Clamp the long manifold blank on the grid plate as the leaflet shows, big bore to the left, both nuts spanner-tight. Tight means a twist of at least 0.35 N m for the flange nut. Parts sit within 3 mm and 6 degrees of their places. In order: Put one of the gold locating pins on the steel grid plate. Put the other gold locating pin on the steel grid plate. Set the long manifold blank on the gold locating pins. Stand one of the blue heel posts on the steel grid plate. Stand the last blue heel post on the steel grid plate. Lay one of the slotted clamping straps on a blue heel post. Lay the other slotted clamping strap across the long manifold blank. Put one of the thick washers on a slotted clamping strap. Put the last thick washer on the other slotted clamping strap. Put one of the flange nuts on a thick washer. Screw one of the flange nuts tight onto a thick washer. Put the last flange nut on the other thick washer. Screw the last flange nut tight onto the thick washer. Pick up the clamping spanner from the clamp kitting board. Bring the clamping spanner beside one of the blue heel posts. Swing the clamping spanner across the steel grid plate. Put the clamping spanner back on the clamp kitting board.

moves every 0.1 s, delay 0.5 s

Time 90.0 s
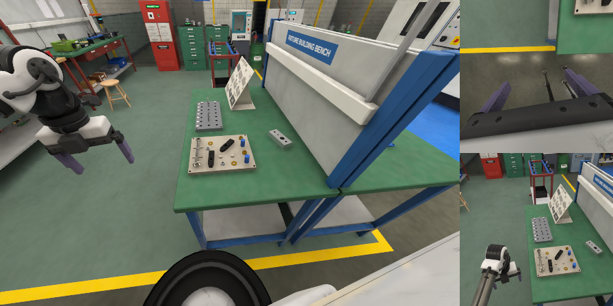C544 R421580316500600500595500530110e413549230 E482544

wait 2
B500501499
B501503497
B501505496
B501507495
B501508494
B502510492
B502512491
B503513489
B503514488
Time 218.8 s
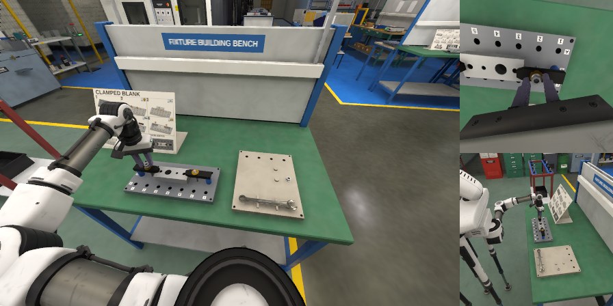C544 R419619352500600501403500477026e416575262 E508544

R500500500499443500500e501493501
R500500500499443500500
R500500500500443500500e500497498
R500499500500443500500
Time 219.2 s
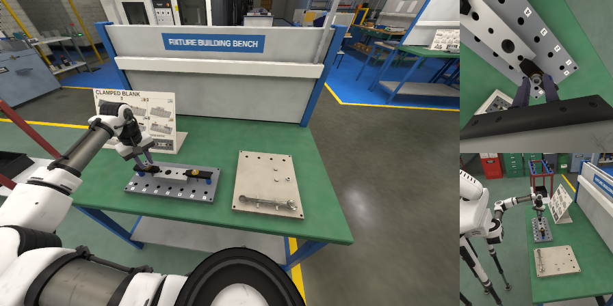C544 R419620352500600501445501417026e416575262 E508544

R500500499500443500500e500495498
R500501500500444499500
R500500500500444500500e501493499
R500499500500443500500
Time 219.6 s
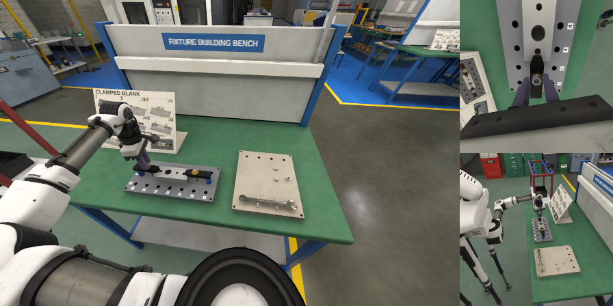C544 R419619352500600500522500402026e416572262 E508544

R500499500499443500500e501494499
R500500500500443499500e501492501
R500500500500443500500
R500500500500443500500
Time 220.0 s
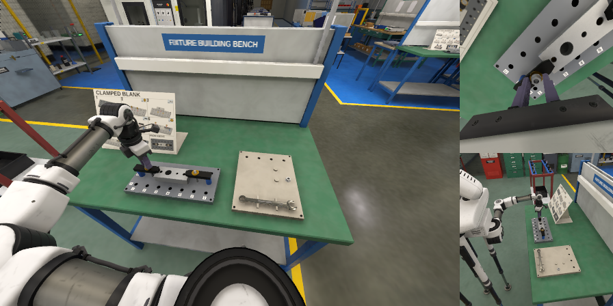C544 R419620352500600501585500448026e416572261 E508544

R500499500500443500500e501494500
R500500500500443499500
R500500500500443499500e501492499
R500500500500443499500
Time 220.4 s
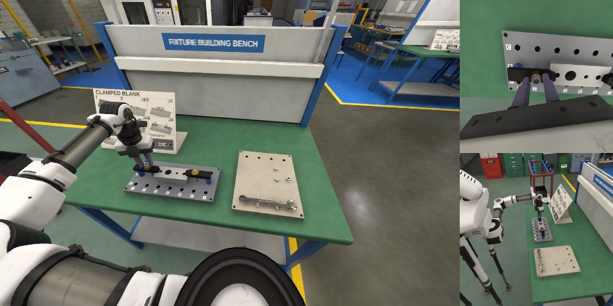C544 R419619352500600501597500525026e416568261 E508544

R500499500499443500500e502490500
R500500500499443500500
R500500500500444500500e502490500
R500500500500447500500
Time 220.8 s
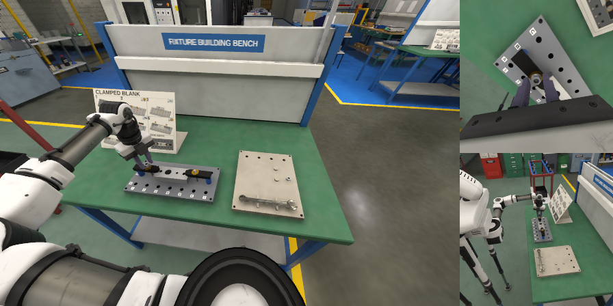C544 R419619352500600501549499587026e417566261 E508544

R500500499500465500500
R500500500
hold
R500500500500500500474
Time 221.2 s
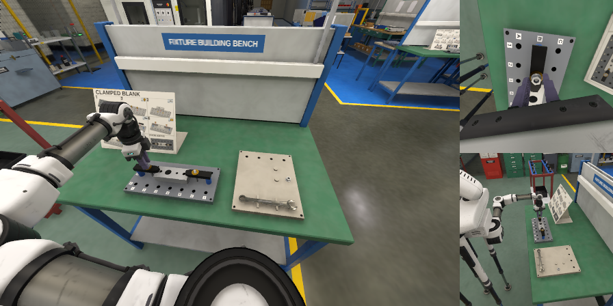C544 R419619352500600500470500596026e417563261 E508544

hold
hold
hold
hold
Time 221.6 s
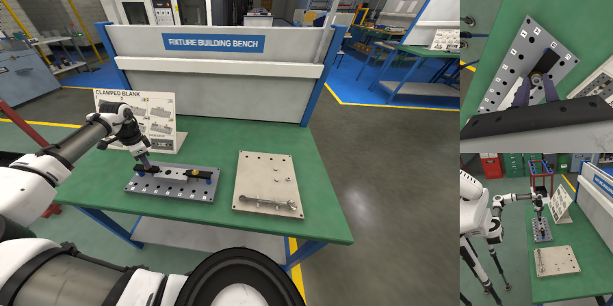C544 R419619352500600501435500576026e418561261 E508544

hold
R500500500500504500500
R500500500500523500500e500501500
R500500500500543500500
R500500500500554500500e498509499
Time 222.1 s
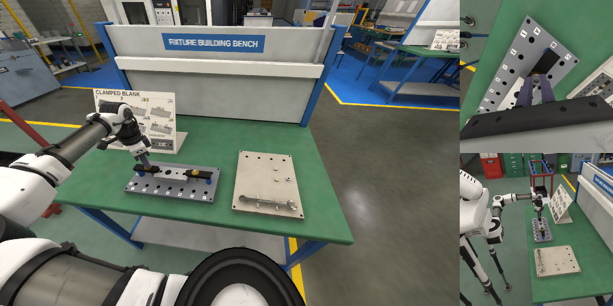C544 R419619352500600501435500576016e418561261 E508544

R500500500500557500500
R500500500500557500500e499506501
R500500500501557500500
R500500500501557500500e499506500
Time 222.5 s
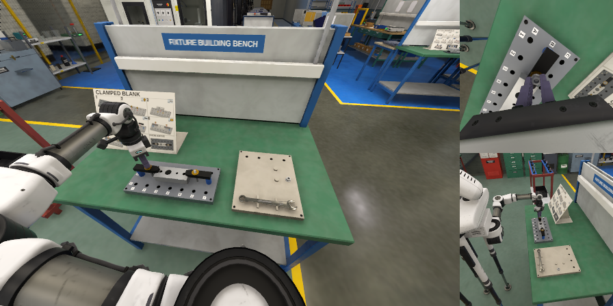C544 R419619352500600501445499583016e418561261 E508544

R500500500500557500500
R500500500500557500500e499506501
R500500500500557500500
R500500500501557500500e499505500
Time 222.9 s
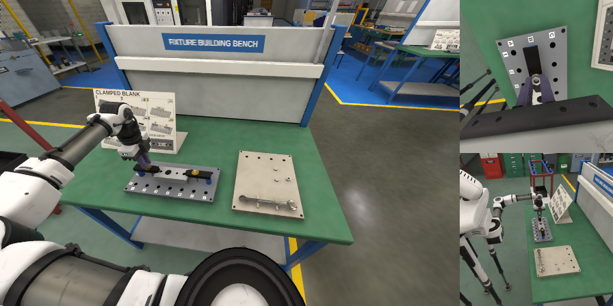C544 R419619352500600500520500598016e417565261 E508544

R500500500501557500500
R500500500500557500500e500503501
R500500500500557500500
R500500500501557500500e499505499
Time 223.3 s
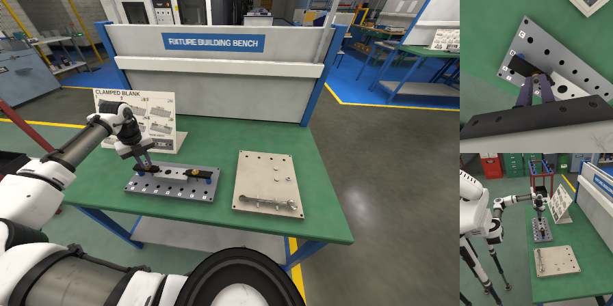C544 R419619352500600500584500554016e416567261 E508544

R500500500501557500500
R500500500501557500500e500502501
R500500500500557500500
R500500500500557500500e500502501
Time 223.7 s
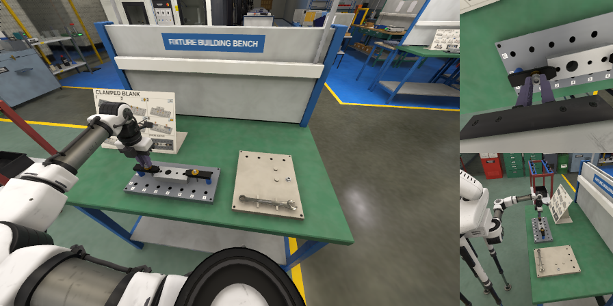C544 R419619352500600500597500476016e416570262 E508544

R500500500501557500500
R500500500501557500500
R500500500501557500500e500503501
R500500500500557500500
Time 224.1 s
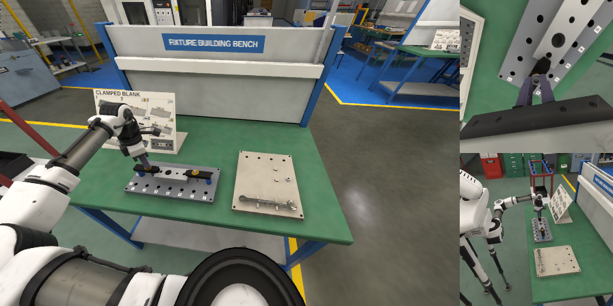C544 R419620352500600501550500413016e416572262 E508544

R500500500501557500500e500501501
R500500500501557500500
R500500500501554500500e499502499
R500500500500535500500
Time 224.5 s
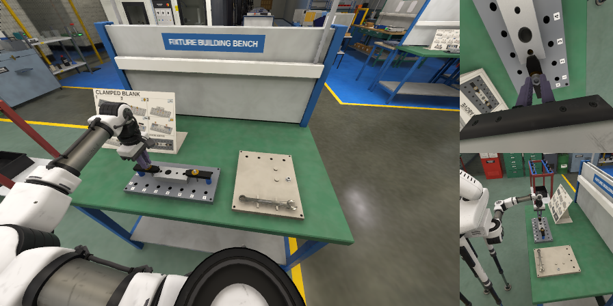C544 R419620352500600501472501404016e416574262 E508544

R500500500500514500500
hold
hold
R500500500500500500510
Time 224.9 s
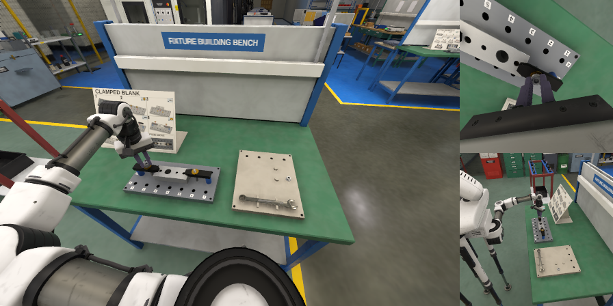C544 R419619352500600501411500454016e416574262 E508544

hold
hold
hold
R500499500500496500500
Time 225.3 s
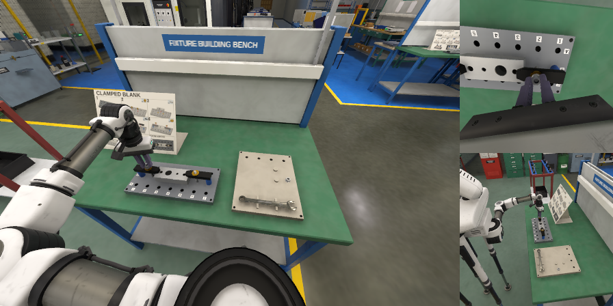C544 R419621352500600500401500483016e416576262 E508544

R500500500500478500500
R500500500500457500500e500498499
R500500500500446500500
R500499500500443500500e500496499
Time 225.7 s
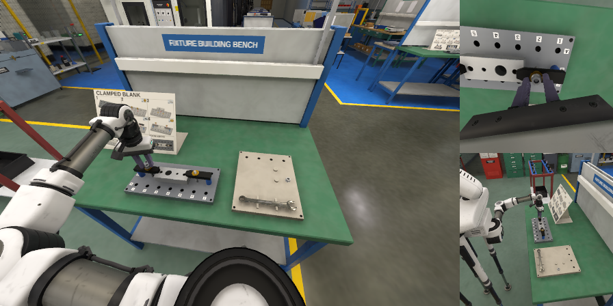C544 R419621352500600500401500483026e416576262 E508544

R500500500500443500500
R500500500500443500500e500497499
R500501500500443500500
R500500500500443500500e500496499
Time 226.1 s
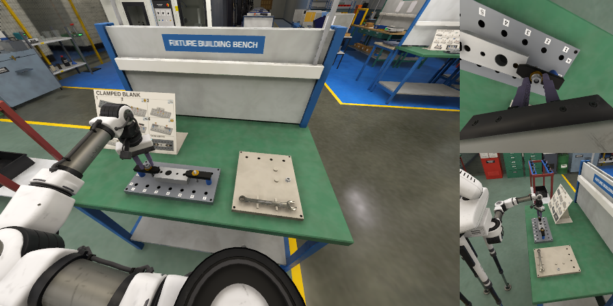C544 R419621352500600501416500446026e416576262 E508544

R500500500500443500500
R500499500499443500500e501493501
R500500500499443499500
R500500500500443499500e500496499
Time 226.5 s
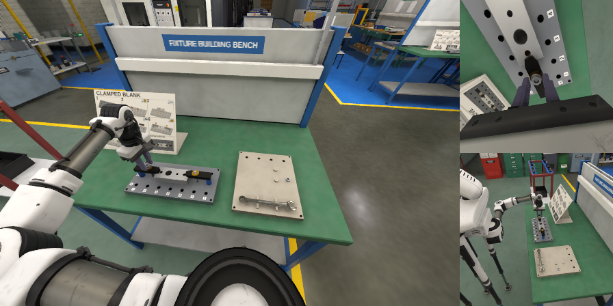C544 R419621352500600501480501402026e416575262 E508544

R500500500500444500500
R500500500500444500500e501493500
R500501500500443500500
R500500500500443500500
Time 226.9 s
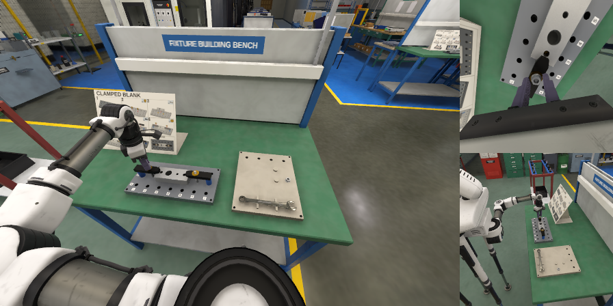C544 R419621352500600500557500418026e416574262 E508544

R500499500499443500500e500496499
R500500500499443499500
R500500500500443500500e501492500
R500501500500443500500
